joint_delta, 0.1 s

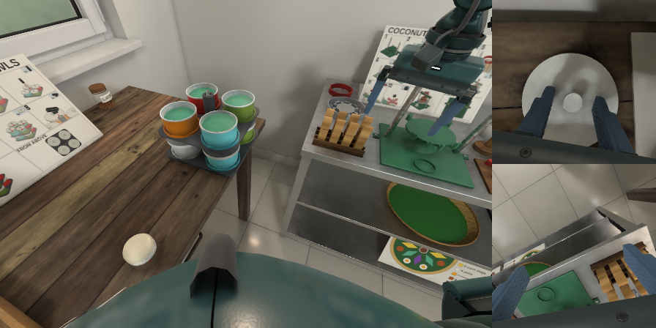R joints 97 69 -77 103 -82 109 -99, 419 -360 247, 0 0 -100, 70 71 0, 110. L joints 77 79 -108 39 -69 45 3, 377 802 26, 29 30 -91, 72 -70 0, 45. Torso joints 320. Base. Camera 108 -9 487, 67 -7 -74, -11 -99 0

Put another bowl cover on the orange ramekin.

L501499499499497501507468
